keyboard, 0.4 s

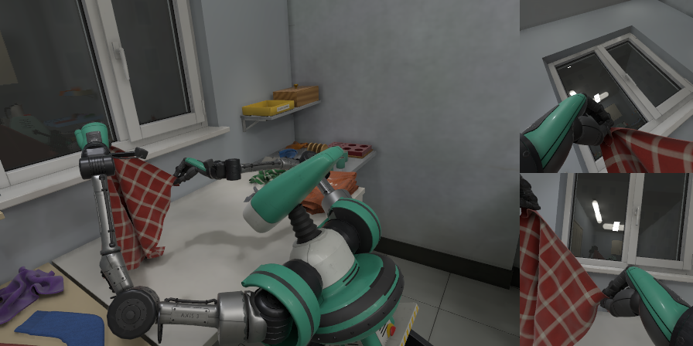R -334 381 1034, -82 57 -3, -46 -63 62, 0, tips 13 43 124, 21 50 125, 5 51 126, -13 47 122, -28 49 110. L -475 194 894, -39 43 81, 17 90 -39, 0, tips 14 -50 120, 22 -53 125, 4 -53 124, -13 -50 122, -28 -52 109. Base. Camera 1442, -3 35 94, 100 9 0

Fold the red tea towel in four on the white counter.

R> d22 r65 s2 i9 q2 j2 L> d4 r18 s35 i1 q1
